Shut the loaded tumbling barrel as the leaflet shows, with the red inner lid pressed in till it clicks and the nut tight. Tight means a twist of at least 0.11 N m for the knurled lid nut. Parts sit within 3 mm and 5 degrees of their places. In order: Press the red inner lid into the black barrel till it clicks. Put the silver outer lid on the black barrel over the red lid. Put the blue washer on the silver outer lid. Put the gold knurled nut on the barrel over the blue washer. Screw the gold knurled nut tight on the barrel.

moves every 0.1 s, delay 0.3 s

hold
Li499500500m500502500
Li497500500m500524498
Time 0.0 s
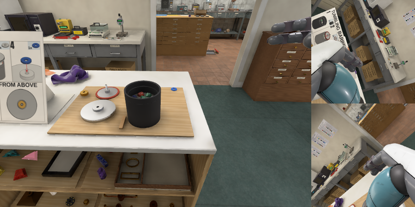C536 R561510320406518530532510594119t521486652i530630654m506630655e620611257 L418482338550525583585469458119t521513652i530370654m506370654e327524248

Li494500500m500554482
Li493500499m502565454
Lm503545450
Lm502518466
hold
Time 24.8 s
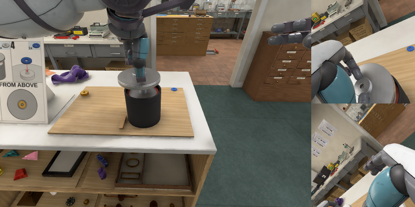C536 R561511320406518530532510594119t521486652i530630654m506630655e620611257 L485544349499600504527504404018t525469634i526418636m509445579e379506317

L501509502
L499507500t499496497i502510496m500500499
hold
L500500500
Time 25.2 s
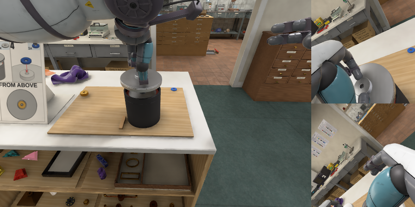C536 R561511320406518530532510594119t521486652i530630654m506630655e620611257 L487547350495600508527509404018t525469634i526418636m509445579e382505319

hold
hold
L500500500
L500502500
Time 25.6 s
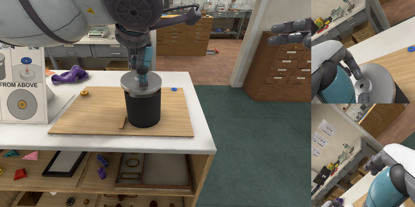C536 R561511320406518530532510594119t521486652i530630654m506630655e620611257 L487548350495600508527509404018t525469634i526418636m509445578e382506319

L500503500
L501505500
L500505500
L500505500e500495498
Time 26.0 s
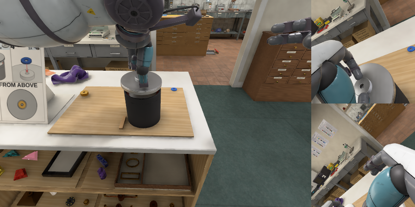C536 R561511320406518530532510594119t521486652i530630654m506630655e620611257 L487549350495600508527509404018t525469634i526418636m509445578e382506319

L500506501e500492497
L500508501e499490496
L500509501e499496498
L499504500e499497498
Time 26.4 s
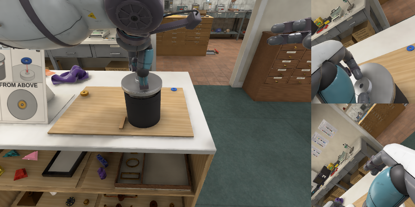C536 R561511321406518530532510594119t521486652i530630654m506630655e620612257 L487550350495600509527510404018t524469633i526418635m509445578e382506319

L499505501
L500505501
L500506501
L500506501
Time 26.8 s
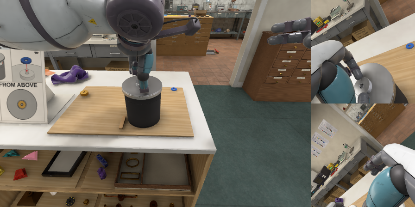C536 R561510320406518530532510594119t521486652i530630654m506630655e620611257 L487552350495600508527509404018t524469633i526417636m509445578e382504318

L500505500
L500506500
hold
L499503501
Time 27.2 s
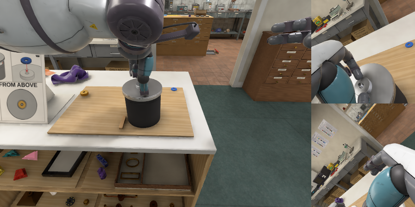C536 R561510320406518530532510594119t521486652i530630654m506630655e620611257 L487554350495600508527509404018t524469633i526417636m509445578e382504318

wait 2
L500501501t500498499i501505498
L500500501t499500500i500501500
Lt500501500i500499500
hold
Lt500501500i500499500
